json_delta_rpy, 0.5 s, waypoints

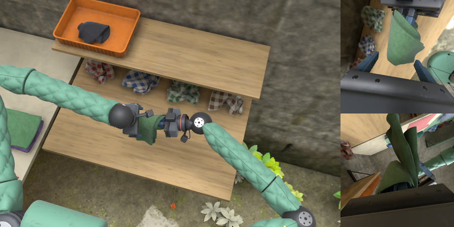R 630 -49 297, -15 97 -21, -98 -12 17, 5. L 613 -13 310, 40 -14 -91, -90 -22 -36, 97. Base. Camera -19 -317 1705, 45 12 -89, 28 -96 1

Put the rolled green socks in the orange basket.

{"right": {"position": {"x": 0.0, "y": 0.2, "z": -0.3}, "rotation": {"roll": 0.0, "pitch": 0.2, "yaw": 0.0}, "grip": 0.00}, "left": {"position": {"x": 16.0, "y": -4.6, "z": -34.4}, "rotation": {"roll": 0.1, "pitch": 0.1, "yaw": 0.0}, "grip": 0.78}}
